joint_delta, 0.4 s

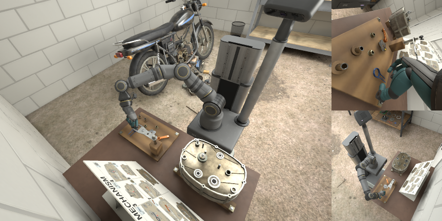R joints 85 45 55 70 6 81 -124, 428 -298 31, 34 -8 -94, 24 97 0, 23, tips 13 15 91, 14 64 91, 5 37 63. Torso joints 351. Base. Camera 700 189 695, -52 -44 -73, -60 79 -6

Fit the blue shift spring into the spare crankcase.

R534478506590510440482501t500500500i500500500m500500500 B500500500
